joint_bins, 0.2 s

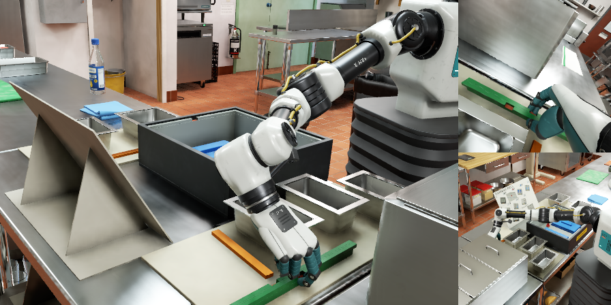R joints 22 63 52 92 -78 -53, 387 -627 925, -7 19 -98, 94 35 0, 12, tips 16 32 124, 25 59 125, 10 59 125, -10 40 59, -21 40 53. Torso joints 398. Base. Camera 965 -986 1395, -87 34 -35, 34 94 4

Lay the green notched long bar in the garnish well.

124 133 136 133 128 134 1 127 121 132 128 132 130 128 132 130 128 128 127 128 129 127 128 128 128 128
